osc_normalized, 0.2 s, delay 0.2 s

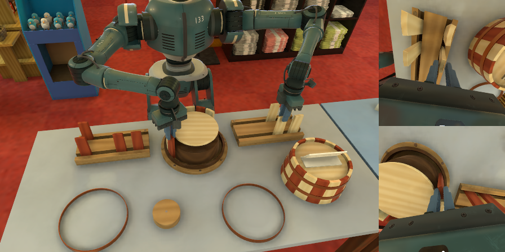R 471 -103 131, -2 -1 -100, 38 -92 0, 10. L 434 347 126, 1 0 -100, 100 -1 1, 19. Base. Camera 1133 -154 830, -70 13 -70, 17 99 1

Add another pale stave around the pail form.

[0.002, -0.003, -0.001, 0.000, 0.000, 0.000, 0.55, 0.000, 0.000, 0.000, 0.000, 0.000, 0.000, 1.00, 0.000, 0.000, 0.000]
